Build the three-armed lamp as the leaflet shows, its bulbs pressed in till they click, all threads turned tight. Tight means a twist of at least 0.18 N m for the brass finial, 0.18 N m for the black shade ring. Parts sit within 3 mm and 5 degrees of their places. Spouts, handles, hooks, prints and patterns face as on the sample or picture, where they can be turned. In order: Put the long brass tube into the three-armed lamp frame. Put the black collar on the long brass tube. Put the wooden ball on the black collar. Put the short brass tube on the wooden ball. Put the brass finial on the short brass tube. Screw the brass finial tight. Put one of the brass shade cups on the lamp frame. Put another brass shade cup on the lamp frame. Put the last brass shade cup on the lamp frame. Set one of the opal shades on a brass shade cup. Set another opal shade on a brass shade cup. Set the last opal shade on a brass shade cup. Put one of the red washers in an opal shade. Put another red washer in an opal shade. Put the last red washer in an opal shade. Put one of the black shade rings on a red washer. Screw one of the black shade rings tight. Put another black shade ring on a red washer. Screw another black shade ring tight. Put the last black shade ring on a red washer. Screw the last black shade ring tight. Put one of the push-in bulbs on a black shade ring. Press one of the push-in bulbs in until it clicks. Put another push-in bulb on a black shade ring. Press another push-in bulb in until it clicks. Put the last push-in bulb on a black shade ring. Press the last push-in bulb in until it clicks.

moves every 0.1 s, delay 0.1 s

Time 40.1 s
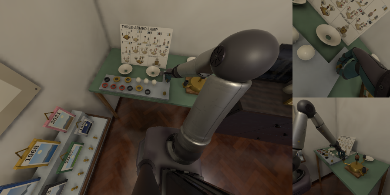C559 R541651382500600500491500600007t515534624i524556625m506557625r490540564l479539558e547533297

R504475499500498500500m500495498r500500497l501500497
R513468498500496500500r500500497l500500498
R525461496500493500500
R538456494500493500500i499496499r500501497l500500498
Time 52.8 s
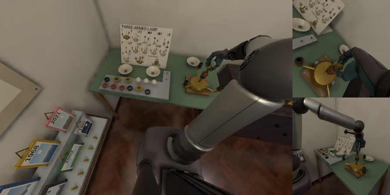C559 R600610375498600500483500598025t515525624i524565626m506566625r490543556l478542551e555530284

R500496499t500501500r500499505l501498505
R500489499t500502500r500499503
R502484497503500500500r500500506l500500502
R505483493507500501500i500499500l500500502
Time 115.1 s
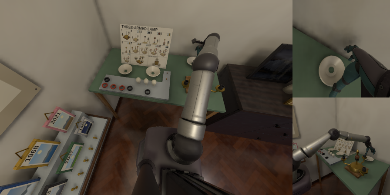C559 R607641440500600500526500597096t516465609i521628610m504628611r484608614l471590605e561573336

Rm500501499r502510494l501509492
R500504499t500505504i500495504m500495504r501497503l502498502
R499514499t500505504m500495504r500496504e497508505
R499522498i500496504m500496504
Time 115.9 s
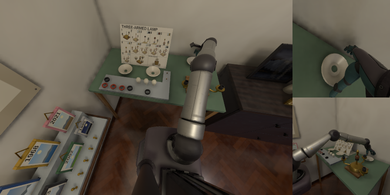C559 R607649440500600500526500597096t515470612i521623613m504623614r487623611l471619590e561576338

R500516499t500504502i500497502m500498500
R500514499t500503502i500496503m500495504r500495504l501496504
R500510499t500502502m500496504
R501506499t500501501i500496503m500496503r500494504l500496504
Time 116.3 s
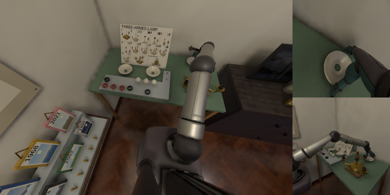C559 R607655440500600500526500597096t515473614i521619615m504621616r487622612l471618591e561578338

Rt500501501i500496503m500495503r500494504l500495504
Rt500503502i500496503m500495503r500494503l500495504
Rt500504502i500495503m500496503r500495503l500495504
Rt500505503i500499500m500495503r500495503l500495503
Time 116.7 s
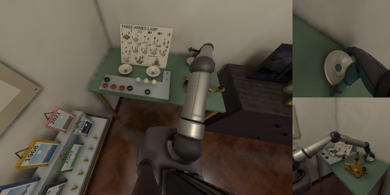C559 R607657440500600500526500597096t515475616i521615619m504615620r487614618l472611597e561579339

Rt500501501m500495503r500496503l500496503
Rt500498499m500495503r500495502l500494504
Ri500501500m500495502r500494501l500496503
Rm500495502r500494501l500496503
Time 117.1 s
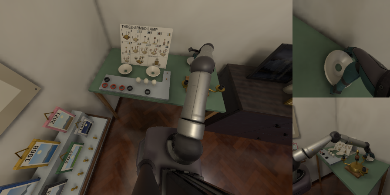C559 R607657440500600500526500596096t515477617i521615619m504609624r488608621l472606601e561579339

Rm500495501r500501500l500497502
Rm500495500l500497502
Rt500502501i500497501m500501500r500499500l500501499
Rt500508503i500494502m500499500r500498501
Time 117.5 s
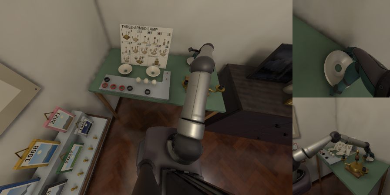C559 R607657440500600500526500596096t516475616i521616619m504603625r487607621l472600604e561579339

Rt500513505i500492503m500498501r500497501
Rt499514505i500492503m500495501r500497501
Rt498511504m500494501
R500499499t497509503i499491503m501492501
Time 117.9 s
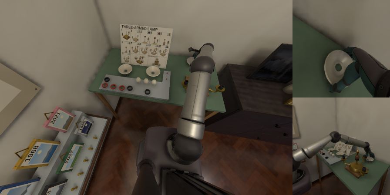C559 R607656440500600500526500597096t517480619i522614619m504606625r487607621l472603603e561579339

R500496499t497508502r501495501
R499491499
R499485499500500500500
R499478498500499500500t496508501r501495501
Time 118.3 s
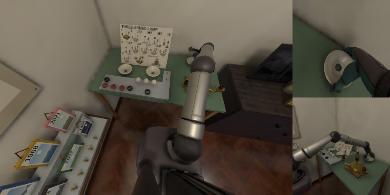C559 R607655440500600500526500597096t517480619i521613619m504605625r487606621l472603603e561578338

R500467495500497500500
R500455490500495500500
R499444482500494500500
R498441472500493500500t496507502
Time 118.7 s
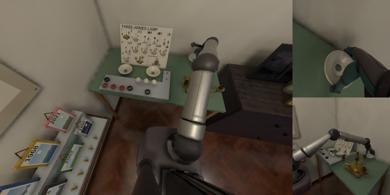C559 R607644438500600500523500597096t516480618i521613620m504605625r488606621l472603603e561573336

R497445462500492500500
R496451453500492500500
R496462446500492500500
R495472442500493500500e492456457
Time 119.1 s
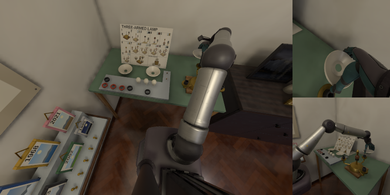C559 R606626426500600500514500599096t515480618i521612620m504604625r488606621l472603603e560558326

R496488448499494500500e493467465
R497501460499496500500
R498506476t497506502r501495501
hold
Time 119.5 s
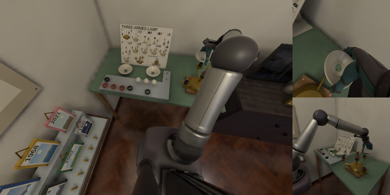C559 R605622410501600500507500600096t515480618i521612620m504604625r488605621l472603603e558545313

hold
hold
R500500499
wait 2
R501505499500500502500
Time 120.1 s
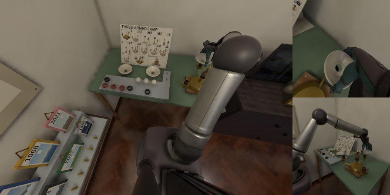C559 R605623408500600500507500600096t515479618i521612620m504604625r488605621l472603603e558543311

R501511499500500503500
R501516499500500503500
R500516498
R500516498t499507502i499493503m501495501r500496501
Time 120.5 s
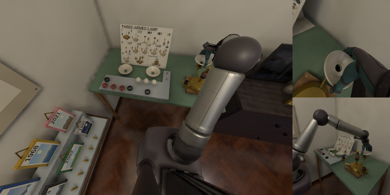C559 R605627408498600500507501600096t515479618i521612620m504604625r488605621l472603603e560545312

R500515499t501506502i499495502m501496501r500497501l500500501
R500512499t500502501i500498501m500499501r500499500
R500508499t499499499i500501499m500501500r500501500l500501499
Rt498497498i500503497m500503499r500503500l500503498
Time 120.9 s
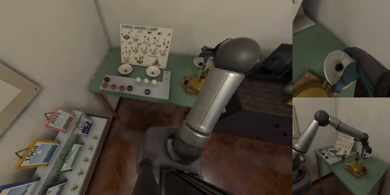C559 R605632408497600500507501600096t517478618i522613620m504605626r487605621l472603603e561546313

Rt499495497i500505496m500505498r500505499l500506496
Rt498493495i500509493m500515490r501515491l500511492
Rt499495496i500506496m500514491r500514491l500510492
Rt500501500i499501500m500509494r500510494l500508494
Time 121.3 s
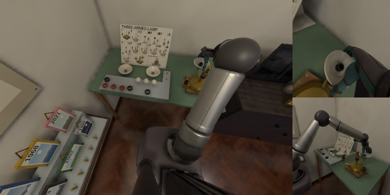C559 R605632408497600500507501600096t515471614i522620614m504615620r488615617l472611597e561546313

Ri499499502r500503498
R499493499
R498481499500499500500r500499500
R486474500500496500500t500498499i500501499m500502499r500501499l500502498
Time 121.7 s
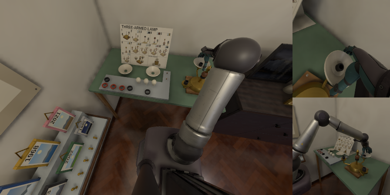C559 R605631408497600500507501600096t515474615i521620615m504620616r488621613l471617593e561546313

R466476500500493500500
R447486500500490500500
R437496500500488499500
R434503500500487499500
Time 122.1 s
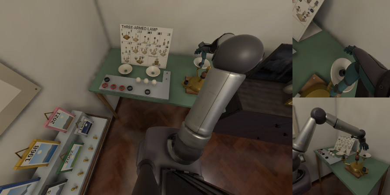C559 R593624408498600499499501600096t515472614i521621614m504622616r488622612l471619591e557542310

R434508499500487500500
R435510499500487500500e482494496
R435512499500487500500e483496498
R435513500501487500500e483498500
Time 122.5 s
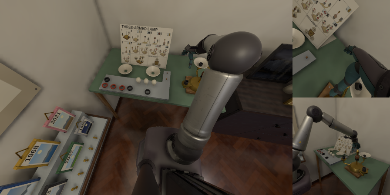C559 R571627408498600499483501599096t515472614i521621614m504622616r488622612l471619591e551539307

R436515499501488500500e486500501
R436516499501488500500
R436517499500488499500
R437518500500487499500
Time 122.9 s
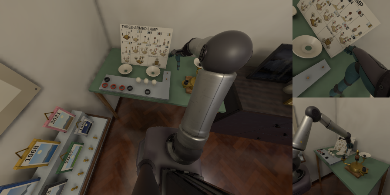C559 R549632408499600500469500595096t515472614i521621614m504622616r488622612l471619591e546538307

R438519500500487500500
R438521500500487500500
R440523499501488500500
R446524499501490500500
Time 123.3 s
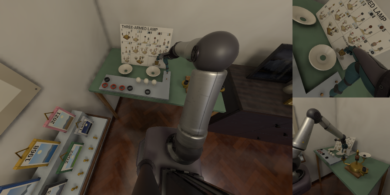C559 R528639408500600499455501589096t515472614i521621614m504622616r488622612l471619591e542540310

R457521499
R472516499
R485508499500499500500
hold
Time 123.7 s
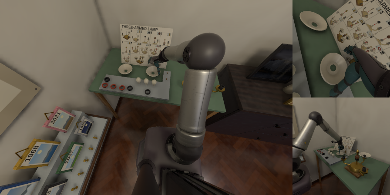C559 R513646408500600500449500586096t515472614i521621614m504622616r488622612l471619591e538543314

hold
hold
R501499499
hold
R502499499
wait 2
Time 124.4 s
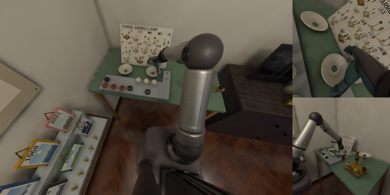C559 R513647408500600500449500586096t515472614i521621614m504622616r488622612l471619591e538544314

hold
R501505499
R501511499
R501516499
R501516499
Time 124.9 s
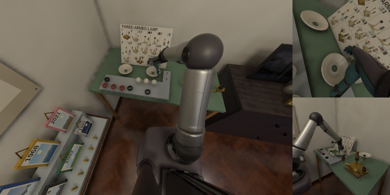C559 R513648408500600500449500586096t515472614i521621614m504622616r488622612l471619591e538544315

R500516499
R500514499t500504502i500496503m500495504r500495504l501495505
R501511499t500505503
R501507499i500496503m500494504r500495504l500495504
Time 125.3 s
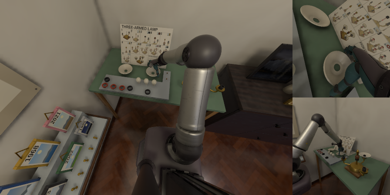C559 R513654408500600500449500586096t515472614i521620615m504621616r488622612l471618592e539547318

R501503499i500496503m500494504r500494504l500495504
Ri500496503m500494503r500494504l500495504
Rt500502501i500495503m500494503r500493504l500495504
Rt500503502i500494504m500494503r500493503l500496503
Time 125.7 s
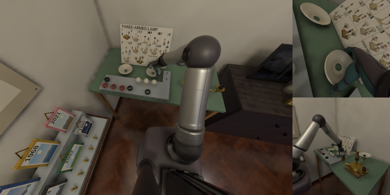C559 R513656408500600500449500586096t515477617i521615619m504613622r488614618l472611598e540548319

Ri500499500m500495503r500493502l500493504
Rt500499500m500495502r500494501l500494504
Rt500501500i500497501m500498500r500495501l500495503
Rt500508502i500490505m500497500
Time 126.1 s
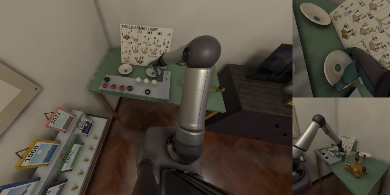C559 R513656408500600500449500586096t515478618i521613620m504608625r488606621l472603603e540548319

Rt500515505i500488506m500497501r500498500
Rt499518505i500486505m500496501r500498500
Rt499515504m500495501
Rt498514504m500494501r500496501
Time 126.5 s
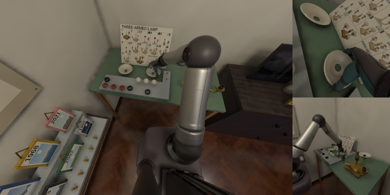C559 R513656408500600500449500586096t516481619i521614620m504608625r487604621l472601604e540548319

Rt497512503m500493501
Rr501495501
R501498499
R501494499
R502487499
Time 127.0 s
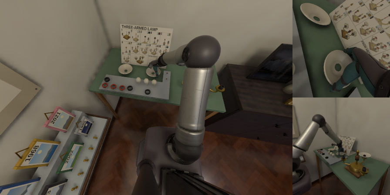C559 R513656408500600500449501586096t516481620i521614621m504608624r487604621l472601604e540547319

R503480498e495492490
R510471494t496513502e498486483
R521461488e502481475
R533453483500501501500
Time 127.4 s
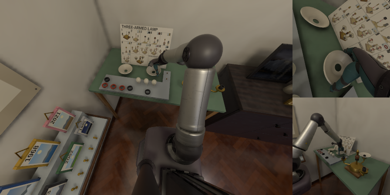C559 R514650408500600500449500586096t516481620i521614621m504608624r488604621l472601604e539545316

R543449478500502501500
R548451476500504500500t496511502r501494502
R550453474500504500500
R551456473499505500500
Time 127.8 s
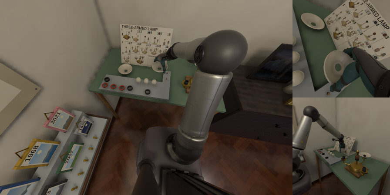C559 R527634402500600500450500587096t516482620i521614620m504608624r488605621l472601604e542537304

R554457473499506500500
R555459472499507500500t496511502r501495501
R555461472500508500500
R556463471500509500500
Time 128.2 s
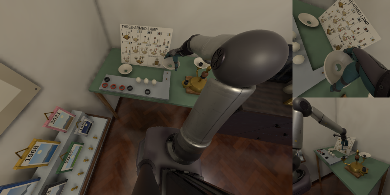C559 R544620393500600500456500590096t515482620i521614621m504608624r488605621l472601604e545531291

R557466471500510500500
R558468470499511500500
R559470470499512500500
R560473469499513500500
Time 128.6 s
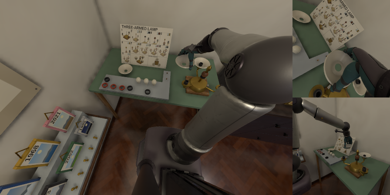C559 R564608383500600500467500594096t515482620i521614621m504608624r488605621l472601604e546528281

R561476468500514500500
R562480468500515500500
R563485468500516500500t496510502i499485506m501493502r502495501
R564492468499517500500
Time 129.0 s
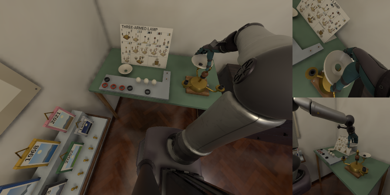C559 R584599373499600500483500598096t515482620i521614621m504608624r488605621l472601604e546527275

R564500467499519500500
R562511468499520500500
R559523469500520499500
R553536472500520499500
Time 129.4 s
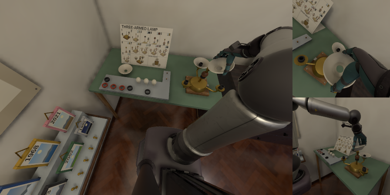C559 R606599363499600499504501600096t514481620i521612622m505608625r489603621l472601604e548527275

R545547476500521499500
R534550482500518500500
R523547488500514500500t498510502m500492501r500495501e511505519
R514534492500509500500
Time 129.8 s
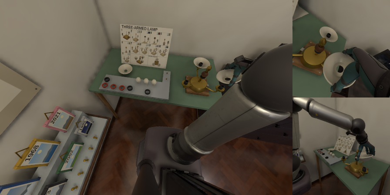C559 R622613355499600499528501596096t514481620i521612622m505608625r489603621l472601604e552528279

R506519496
hold
R500501499500500499500t499510502i498487504
R499499499
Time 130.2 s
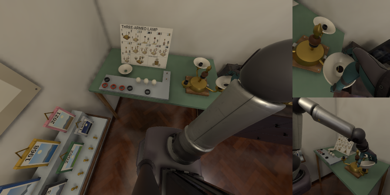C559 R626622353498600500535501594096t514481619i521612622m504608625r488603621l472601604e555530283

hold
R499499499500500501500i499490504
R500498499502500505500
R500496499505500510500
